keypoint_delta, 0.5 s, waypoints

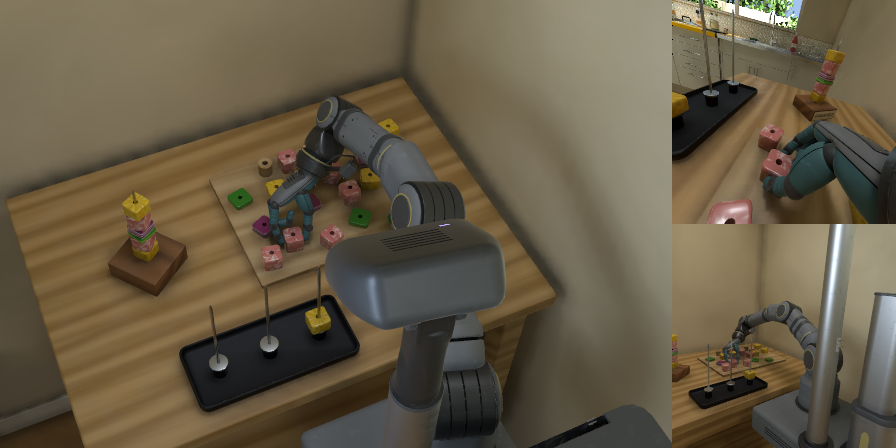R -49 1334 1017, 12 86 -49, -97 0 -24, 16, tips 13 19 105, 13 59 106, 6 36 61. Base. Camera 1368, 1 79 62, 100 -2 0

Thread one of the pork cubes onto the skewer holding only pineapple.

R500430480485500496515500504t501510498i501490498m500500494 B500500500
